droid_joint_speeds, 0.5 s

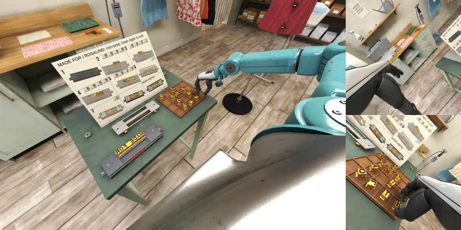R joints 85 89 -104 97 82 -29 6, 448 -502 43, 0 0 -100, 99 11 0, 26, tips 15 27 124, 24 67 125, 6 67 125. L joints 104 56 -51 94 75 -105 30, 504 353 420, 0 0 -100, -100 0 0, 96, tips 15 12 123, 21 -106 124, 4 -106 125. Torso joints 330. Base. Head -38 52. Camera 119 -46 519, 49 -38 -79, -61 -79 0

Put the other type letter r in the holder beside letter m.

[-0.04, -0.03, -0.02, -0.04, -0.01, 0.07, 0.01, 0.86, 0.000, 0.013, 0.000, 0.000, -0.012, 0.000, 0.000, -0.016, 0.000, 0.00, 0.00, 0.00, 0.00, 0.00, 0.00, 0.00, 0.00, 0.000, 0.000, 0.000, 0.000, 0.000, 0.000, 0.000, 0.000, 0.000, 0.000, 0.000, 0.000, 0.000, 0.00, 0.00]
